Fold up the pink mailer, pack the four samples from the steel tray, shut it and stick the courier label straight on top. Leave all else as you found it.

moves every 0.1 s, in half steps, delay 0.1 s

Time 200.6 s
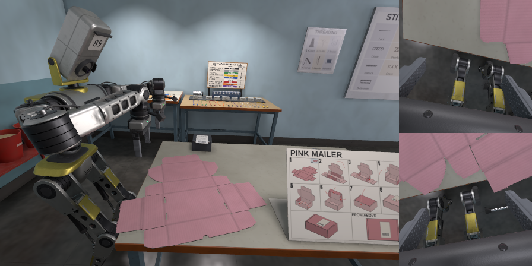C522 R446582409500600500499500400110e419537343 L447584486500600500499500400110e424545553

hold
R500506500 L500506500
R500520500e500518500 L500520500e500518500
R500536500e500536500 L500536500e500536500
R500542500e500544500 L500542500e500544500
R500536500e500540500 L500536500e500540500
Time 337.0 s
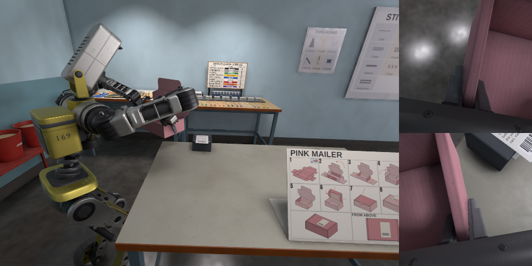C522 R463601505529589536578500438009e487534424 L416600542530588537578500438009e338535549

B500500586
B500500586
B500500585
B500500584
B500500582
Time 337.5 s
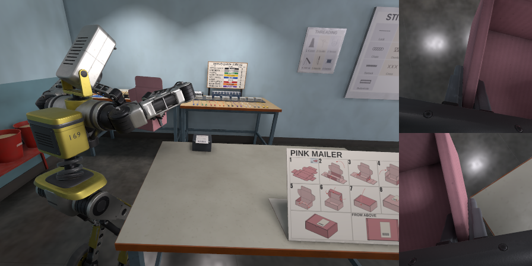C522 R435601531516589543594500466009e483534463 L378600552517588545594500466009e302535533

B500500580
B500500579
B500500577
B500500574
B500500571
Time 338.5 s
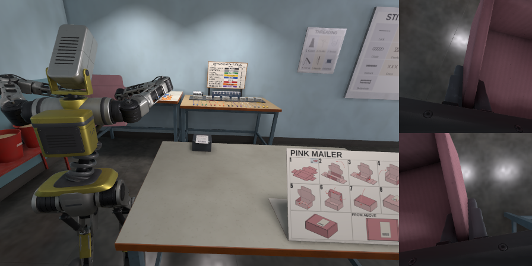C522 R373601552491589545598500520009e450534519 L314600539491588547598500520009e259535483

B500500547
B500500542
L500500500 B500500537
B500500532
B500500527
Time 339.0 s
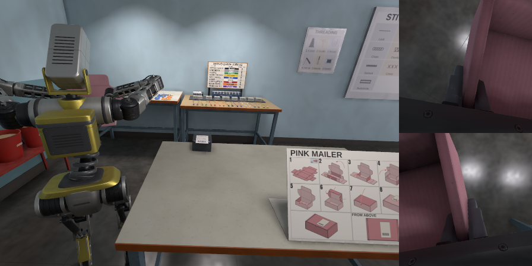C522 R354601551484589543594500535009e434534532 L298600529483588545594500535009e252535463

B500500522
L502498500 B500500516
R502500502 B500500511
hold
B502500499
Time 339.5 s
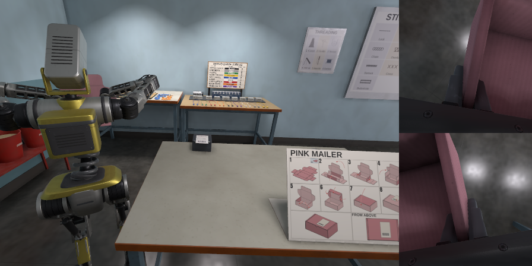C522 R346601550481589542591500541009e426534536 L291600525480588544591500542009e250535454

L500500500 B507500492
B514500486
B522500479
R502500502500502500500 L500502502 B529499473
B535499466
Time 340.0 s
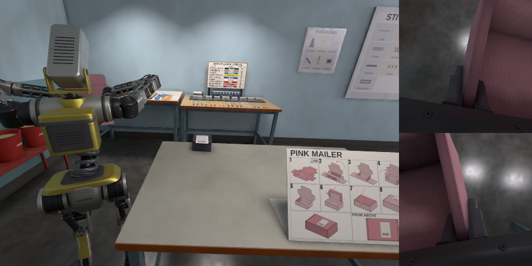C522 R349601557483589543593500537009e428534539 L293600535483588545593500537009e248535464

B540499461
L500500500 B546498455
B551497450
L500500502498500500500 B556497445
B560497441
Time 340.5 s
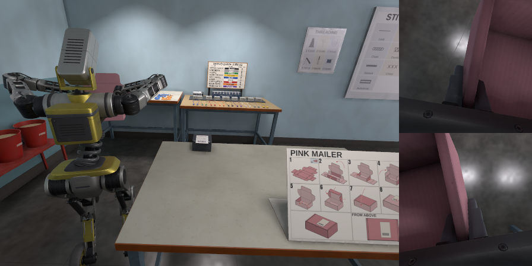C522 R362601582490589545598500520009e436534550 L304600569491588547598500521009e247535504

R500500502502502500500 L500500500 B563497438
B566496435
B569495432
B571495430
B572495429
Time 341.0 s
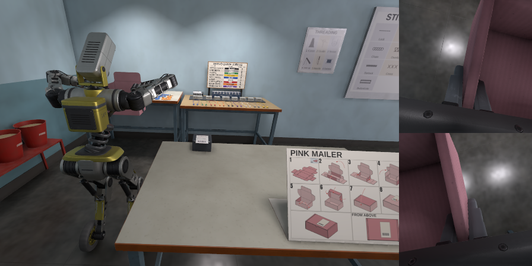C522 R388601613502589546600500496009e451534564 L328600615502588548600500496009e257535564

R502500500 B572495429
B572496429
B571496430
B570496432
B567495434
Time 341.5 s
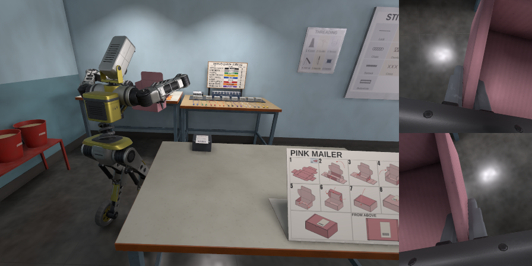C522 R424601638514589544595500469009e472534574 L367600657515588545595500469009e285535627

B564496436
L500500498 B561497439
B558497443
B553497448
B548498453
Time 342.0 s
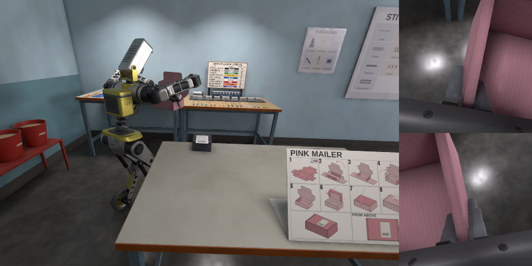C522 R460601652524589539585500448009e492534579 L408601683525588541586500448009e323535674

R500498500 B542499459
B536499464
B530499470
L498498498 B524499476
B517500483
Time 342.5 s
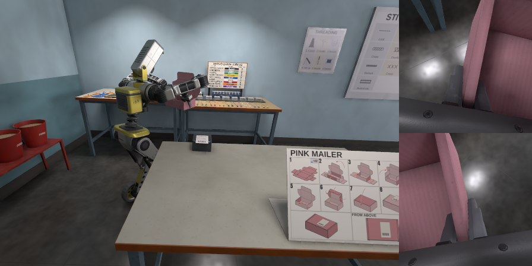C522 R482601656529589536577500437009e505534579 L436601694530588537578500437009e352535698

R498498500 L496498499 B510500490
hold
R500498500
hold
hold
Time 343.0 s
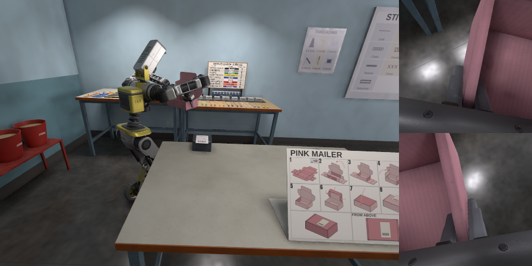C522 R486601656530589535576500435009e508534579 L440600695531588536576500435009e359535703

hold
R500500500 L500500500500500500500
B505500494
B514500485
B523499474
R504502501 B532499465
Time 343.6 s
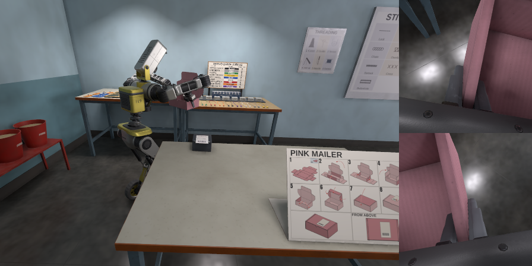C522 R490600656531588534574500433009e509534578 L446600697533588535574500433009e362535706

L502500500 B540499456
R502500500 L502500500 B548498448
B554497440
B559496434
R502500498 L502500498 B563496429
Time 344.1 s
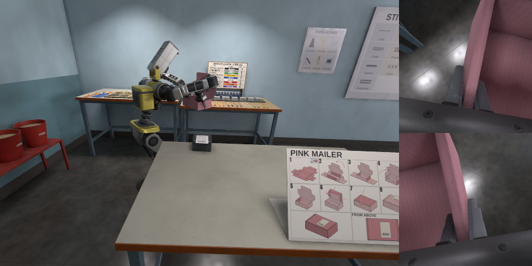C522 R520601653537589528559500420009e522534573 L484600701539588528560500420009e400535725

B566495426
B568495424
B569495423
B569495423
B567495425
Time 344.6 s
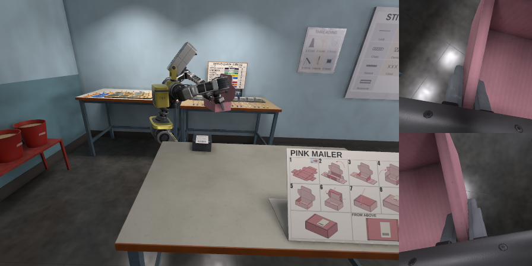C522 R560601637544589516534500406009e540534560 L540600694545588516535500406009e465535740

B564496429
B560497433
B555497439
B548497446
R500498500 B541498453
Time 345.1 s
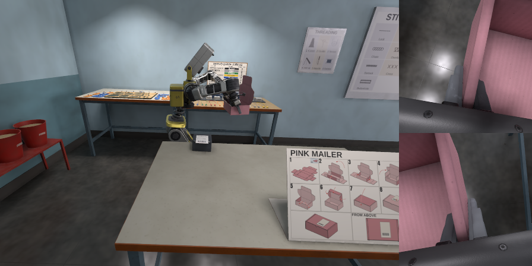C522 R592601615546589504509500400009e553534545 L586600674548588504510500400009e528535738

L498498500 B534499462
L498498502 B526499472
R500500502 B517500482
B507500491
R498498502 L497498503 B503500498
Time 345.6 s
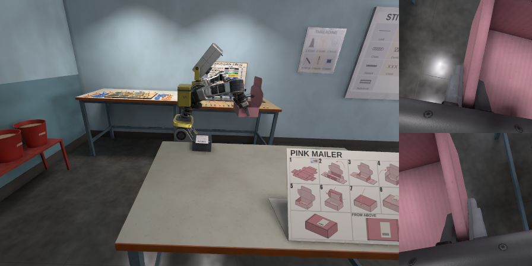C522 R604601602546589499498500400009e558534536 L605600662548588499499500400009e558535730

B506500500
B513500499
B520500499
B526500499
B531500498
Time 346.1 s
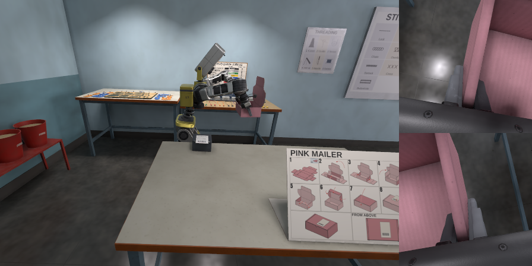C522 R610601602547589499498500400009e563534536 L611600662548588499499500400009e564535730

B537500497
B542500497
B546500497
B550500497
B555500497
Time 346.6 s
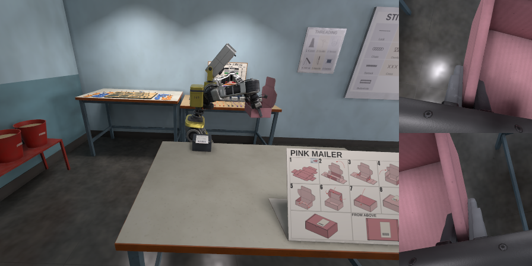C522 R632601601546589499497500400009e583534535 L634600661548588499497500400009e585535729

B559500497
B562500497
B565500496
B568500496
B570499496
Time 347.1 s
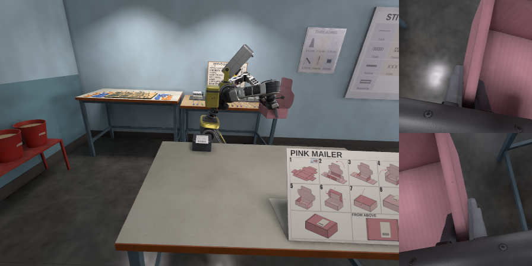C522 R665601598546589498496500400009e614534533 L667600658548588498496500400009e619535728

B571499496
B573500496
B574500495
B574500495
B573500496
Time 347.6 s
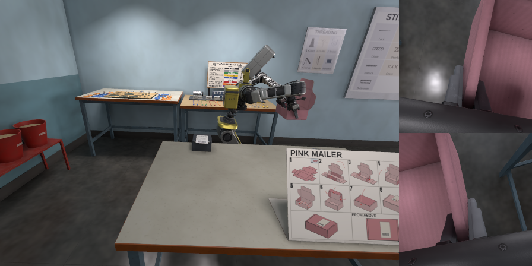C522 R704601595546589497494500400009e652534531 L708600655548588497495500400009e660535725

B572500496
B571499496
B569499496
B567500496
B565500496
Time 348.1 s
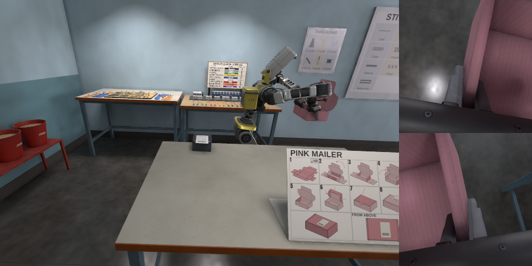C522 R742601591546589497493500400009e690534527 L747600651548588496493500400009e701535722

B562500496
B558500497
B554500497
B549500497
B545500497
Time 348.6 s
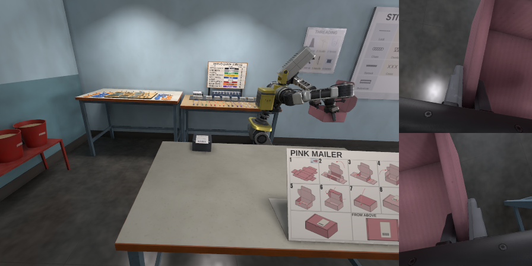C522 R774601587546589496491500400009e721534525 L779600647548588496492500400009e735535718

B540500498
B535500498
B529500498
B524500499
B518500499
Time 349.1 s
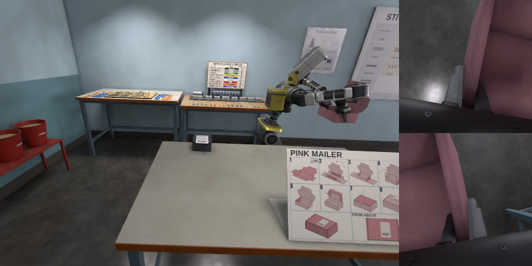C522 R793601585546589496490500400009e741534522 L799600645548588495491500400009e756535716

B512500499
B506500499
hold
hold
hold
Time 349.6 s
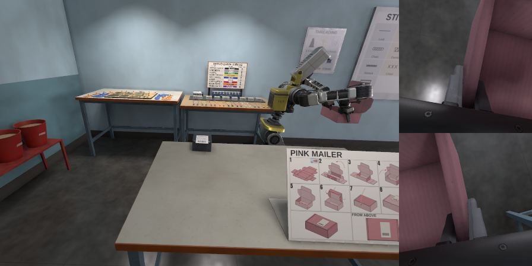C522 R797601584546589495490500400009e747534522 L803600644548588495491500400009e762535715

hold
R500500500
B500500499
B500500495
B501500489
B502500483
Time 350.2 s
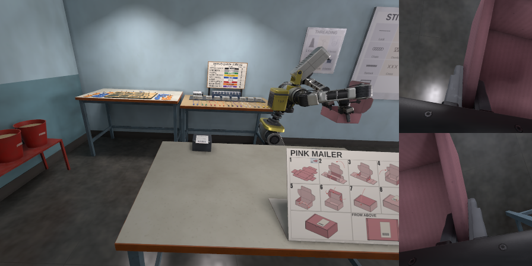C522 R797601583546589495489500401009e746534521 L803600643548588495489500401009e763535715

B502500478
B502500474
L500500498 B503500469
R500500498 B504500463
B504500458
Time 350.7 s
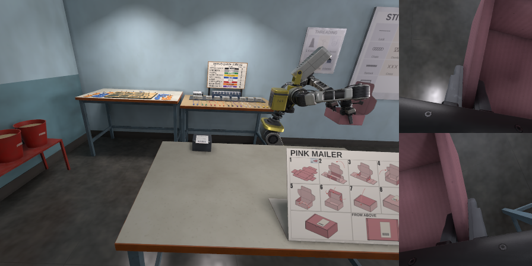C522 R794601572545589490479500402009e738534516 L806600631547588490480500402009e772535708

B504500454
B504500449
B505499445
B506499441
L500498498 B506500437
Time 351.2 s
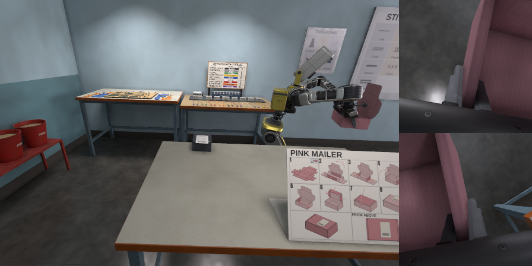C522 R784601552543589482461500408009e720534508 L807600607544588481461500408009e788535690

B506500433
R500498500 B506500430
B507499427
B507499425
B507499422
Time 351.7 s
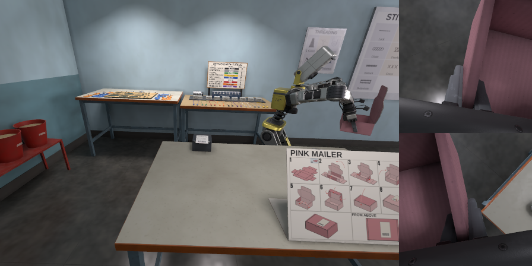C522 R765601527537589471438500421009e692534502 L802600575538588470439500421009e805535660

R498500500 B507500420
B507500418
B507500416
L500500500 B508499415
B508499415
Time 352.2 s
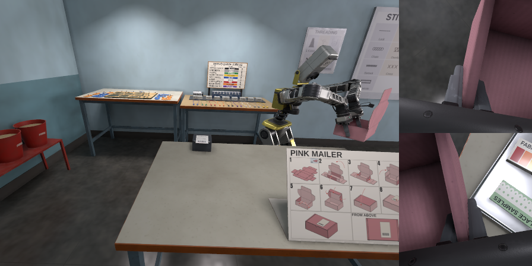C522 R735601506526589462417500444009e658534504 L785600540527588460417500444009e814535621

B508499414
B508500414
B508500414
L500500500 B508499415
B507499416
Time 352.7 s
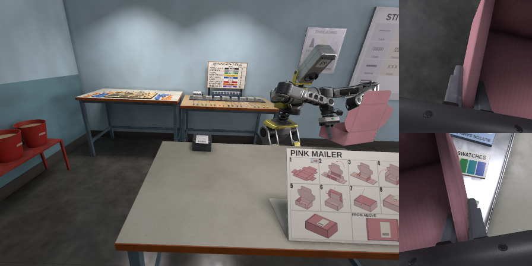C522 R699601495512589455403500474009e625534518 L757600511513588454404500473009e810535578

B507499417
R500498500 B507500418
B508500420
B507500422
B507499425
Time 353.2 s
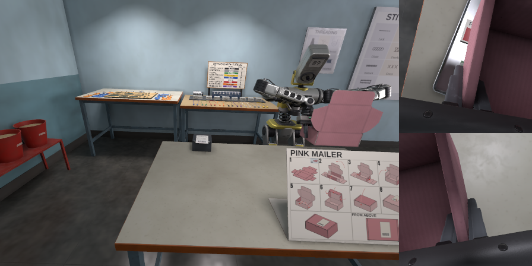C522 R663601495498589454400500505009e599534540 L723600493498588452400500504009e794535540

B507499428
B506499431
B506500434
B506500438
R502500500 B505500442
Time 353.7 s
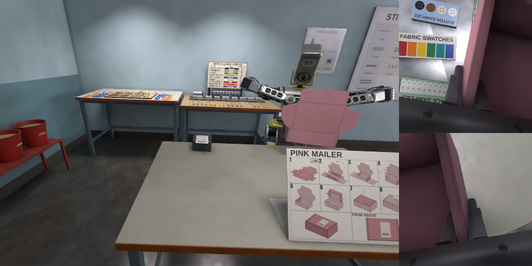C522 R633601505486589456405500531009e583534565 L690600487485588454405500530009e771535513

L502500500 B505500446
B504500450
B504500454
B504500459
B504500464
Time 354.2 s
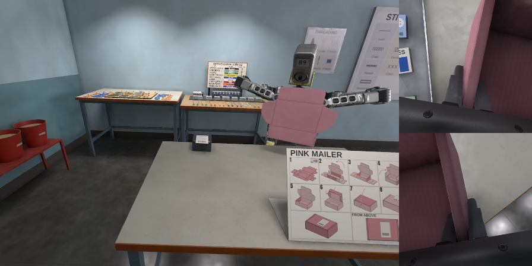C522 R614601516478589459413500548009e576534586 L666600487477588458412500548009e750535498

R500500498 B503500469
B502500475
L502500502 B502499480
B501499485
R502500498 L502500500 B501500490
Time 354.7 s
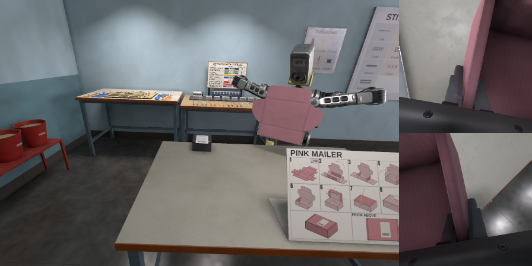C522 R604601524474589462418500557009e574534598 L654600490473588461417500556009e737535491

hold
hold
hold
R498498500
hold
hold
